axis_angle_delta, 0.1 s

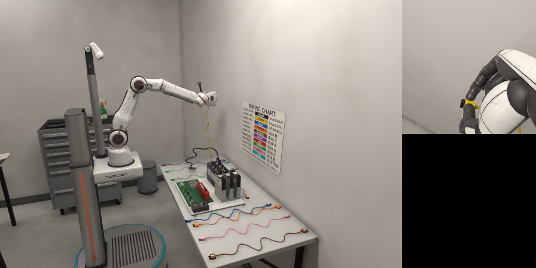R 735 215 537, -2 99 -12, 100 2 0, 0, tips 22 52 155, 26 79 158, 9 64 89, -14 61 79, -31 59 72. Base. Camera 38 -1599 814, 33 90 -29, 94 -34 -1

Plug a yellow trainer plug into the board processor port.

position: 3.5 0.6 0.0; rotation: 0.14 -0.02 -0.99 1.0; thumb: 0.4 1.4 -0.6; index: 0.3 -1.4 -0.8; ring: 0.0 0.0 0.0; little: 0.1 0.0 0.0
base: 0.0 0.0 0.0
